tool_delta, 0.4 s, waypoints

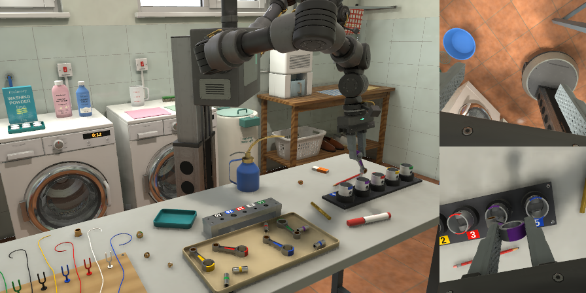R 407 364 1019, 9 98 -15, -86 0 -51, 29. L 557 146 1763, 0 100 0, -32 0 -95, 110. Base. Camera 1334, -1 31 95, 100 3 0

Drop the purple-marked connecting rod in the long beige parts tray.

R515551494498484518492 B500500500
